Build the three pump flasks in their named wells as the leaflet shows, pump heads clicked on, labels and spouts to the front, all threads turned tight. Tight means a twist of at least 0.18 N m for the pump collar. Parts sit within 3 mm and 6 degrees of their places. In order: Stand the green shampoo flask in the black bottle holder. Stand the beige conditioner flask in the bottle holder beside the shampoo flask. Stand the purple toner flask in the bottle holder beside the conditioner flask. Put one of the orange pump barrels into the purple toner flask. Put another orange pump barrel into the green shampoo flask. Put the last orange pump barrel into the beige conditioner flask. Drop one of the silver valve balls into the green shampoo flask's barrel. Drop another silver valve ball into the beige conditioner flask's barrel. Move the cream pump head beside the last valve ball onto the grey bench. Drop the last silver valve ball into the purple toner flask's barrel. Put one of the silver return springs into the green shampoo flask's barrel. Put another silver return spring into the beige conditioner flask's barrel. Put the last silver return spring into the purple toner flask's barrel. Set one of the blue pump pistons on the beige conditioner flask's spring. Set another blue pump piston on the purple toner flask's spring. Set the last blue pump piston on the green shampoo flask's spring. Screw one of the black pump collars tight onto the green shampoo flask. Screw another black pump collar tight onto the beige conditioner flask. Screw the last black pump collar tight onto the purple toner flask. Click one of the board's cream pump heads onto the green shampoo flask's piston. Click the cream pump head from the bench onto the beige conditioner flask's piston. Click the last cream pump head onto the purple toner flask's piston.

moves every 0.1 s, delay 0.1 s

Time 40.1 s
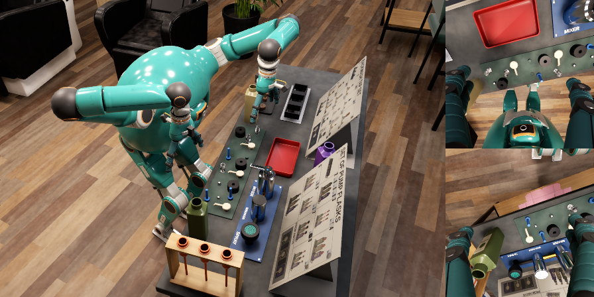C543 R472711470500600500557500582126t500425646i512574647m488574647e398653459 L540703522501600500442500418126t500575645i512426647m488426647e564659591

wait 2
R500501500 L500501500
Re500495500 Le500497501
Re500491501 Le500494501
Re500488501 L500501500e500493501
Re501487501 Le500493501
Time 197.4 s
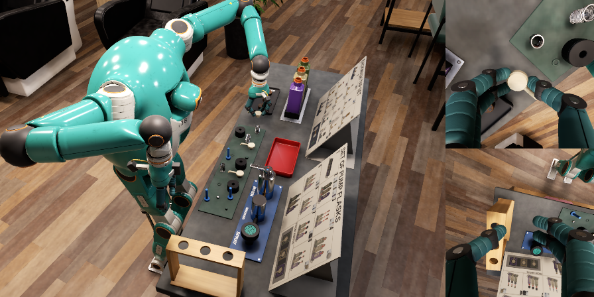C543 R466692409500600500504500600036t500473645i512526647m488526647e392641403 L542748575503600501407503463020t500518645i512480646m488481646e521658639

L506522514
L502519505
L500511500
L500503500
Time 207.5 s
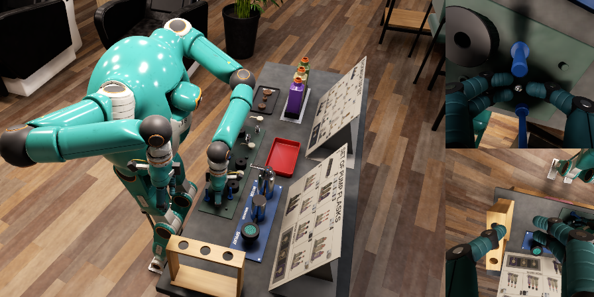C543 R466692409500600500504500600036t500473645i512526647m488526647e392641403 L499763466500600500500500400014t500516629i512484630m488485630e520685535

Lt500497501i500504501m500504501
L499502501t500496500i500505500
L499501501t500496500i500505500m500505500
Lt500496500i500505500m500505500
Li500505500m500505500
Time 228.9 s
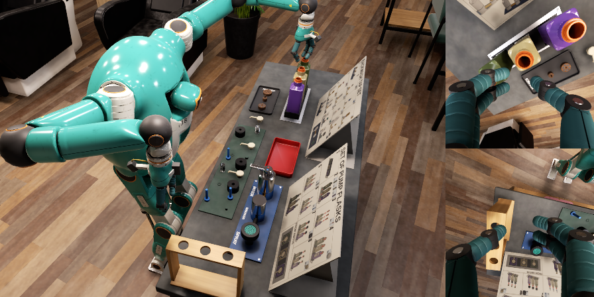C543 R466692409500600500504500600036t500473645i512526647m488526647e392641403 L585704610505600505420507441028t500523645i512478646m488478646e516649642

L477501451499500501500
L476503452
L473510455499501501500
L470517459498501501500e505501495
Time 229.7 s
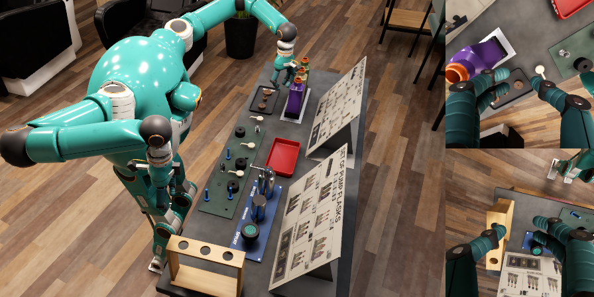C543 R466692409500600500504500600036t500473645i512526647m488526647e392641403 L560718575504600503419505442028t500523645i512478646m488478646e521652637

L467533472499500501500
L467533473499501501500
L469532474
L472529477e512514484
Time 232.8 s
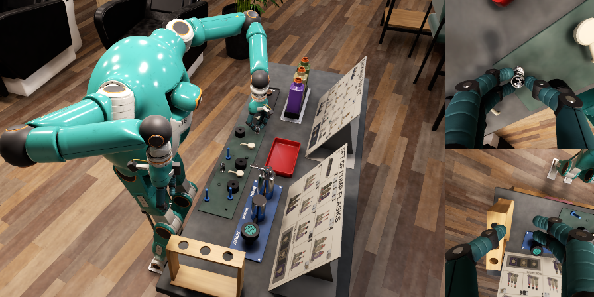C543 R466692409500600500504500600036t500473645i512526647m488526647e392641403 L539753558502600502418503443013t500516646i512484647m488488647e530671627

Lt500495498i500504499m500501499
hold
Lm500502499
Lt500497499m500503499
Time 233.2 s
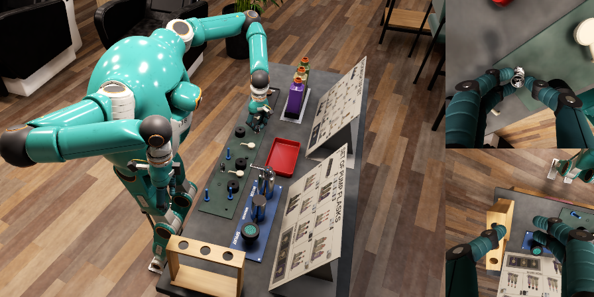C543 R467692409500600500504500600036t500473645i512526647m488526647e392641403 L539753558502600502418503443010t500514645i512484647m488488646e530671627

Li500504499
hold
Lt500496499
hold
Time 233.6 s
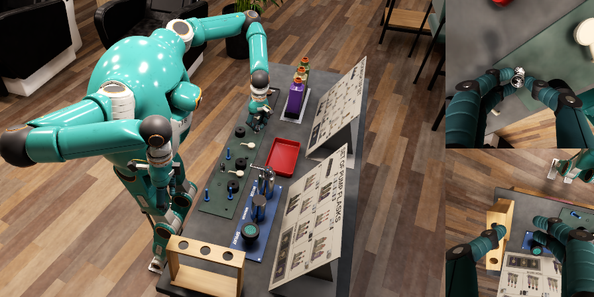C543 R467692409500600500504500600036t500473645i512526647m488526647e392641403 L539753558502600502418503443010t500514645i512484647m488489646e530671627

hold
L501489501
L502476502i500505498
L507466508
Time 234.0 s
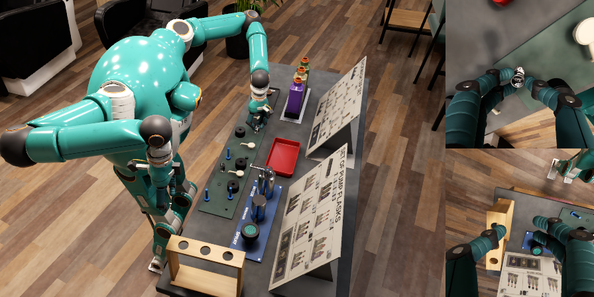C543 R467692409500600500504500600036t500473645i512526647m488526647e392641403 L540750558502600501418503443010t500514646i512484647m488489646e529668628

L514461516
L521461524500500500500t500495498e485472519
L526464529
L528467532
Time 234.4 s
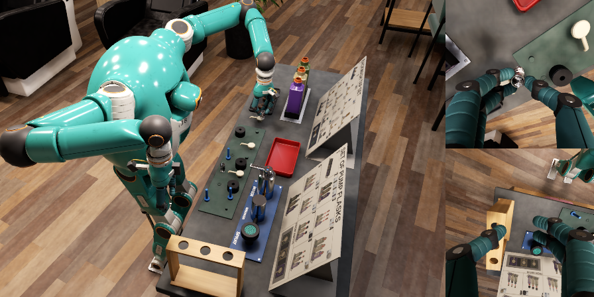C543 R466692409500600500504500600036t500473645i512526647m488526647e392641403 L545735564503600501418503443010t500514646i512485646m488489646e525659634

L530469533
L531471534
L531472535
L531472535
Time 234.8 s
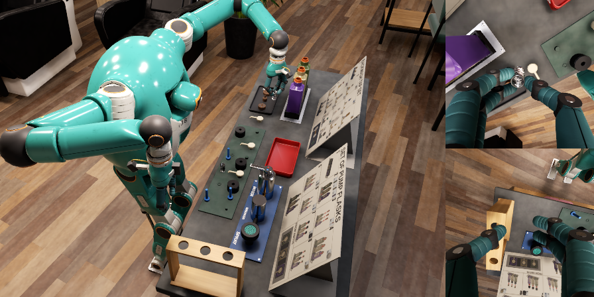C543 R466692409500600500504500600036t500473645i512526647m488526647e392641403 L559720581502600501418502443009t500514645i512485646m488489646e516651642

L531473535
L531473535
L531473535
L531474535
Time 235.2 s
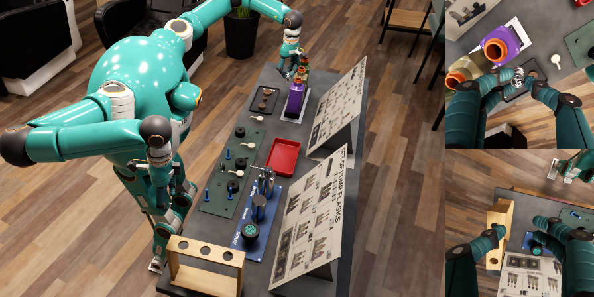C543 R466692409500600500504500600036t500473645i512526647m488526647e392641403 L571709595502600501418502443009t500514645i512485646m488489646e514649644

L531477533501500499500e505493493
L526485529e506496493
L520492523
L513503515
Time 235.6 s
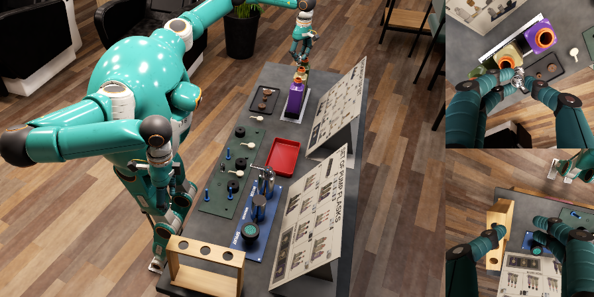C543 R467692409500600500504500600036t500473645i512526647m488526647e392641403 L585699611502600501418502443009t500513645i512485646m488489646e517648641

L506509507
L502508502
hold
hold
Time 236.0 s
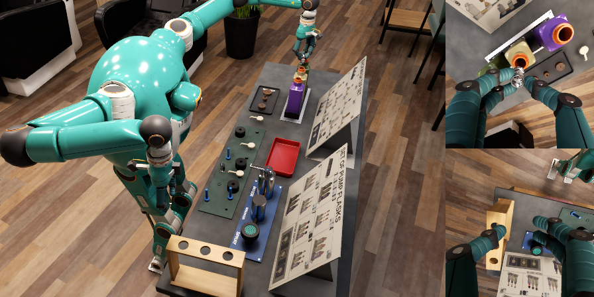C543 R467692409500600500504500600036t500473645i512526647m488526647e392641403 L588701614502600502418503443009t500513645i512485646m488489646e517649641

hold
L500505498
L501509496
L501510496
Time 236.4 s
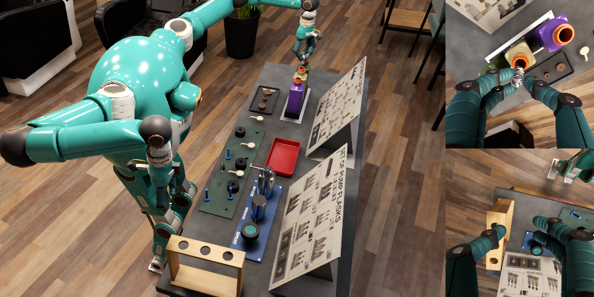C543 R466692409500600500504500600036t500473645i512526647m488526647e392641403 L588703613502600502418503443009t500513645i512485646m488489646e518650640

L501508498501500500500
L500505499
L500502500500500500500
hold
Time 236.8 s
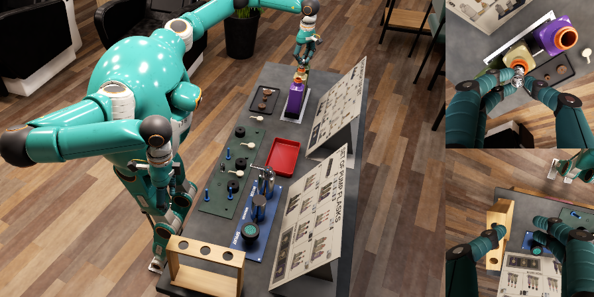C543 R467692409500600500504500600036t500473645i512526647m488526647e392641403 L588706612502600503418503443009t500513645i512485646m488489646e518650640

hold
hold
L500502500
L500504500
L499505500
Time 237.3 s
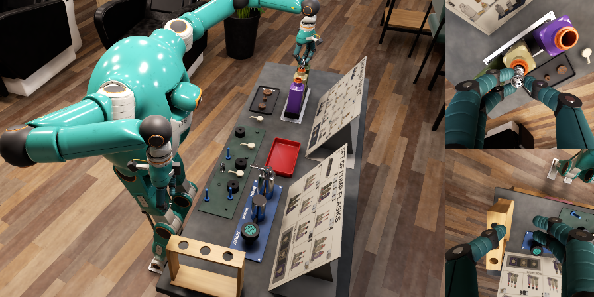C543 R466692409500600500504500600036t500473645i512526647m488526647e392641403 L588706612502600502418503443009t500513645i512485646m488489646e518651640

L499505500
L500505500
L500505500
L500505500
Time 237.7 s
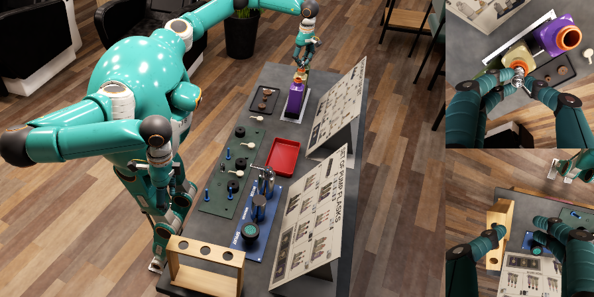C543 R466692409500600500504500600036t500473645i512526647m488526647e392641403 L588708612502600502418503443009t500513645i512485646m488489646e518651641

L500505500
L500505500
L500505500
L500505500
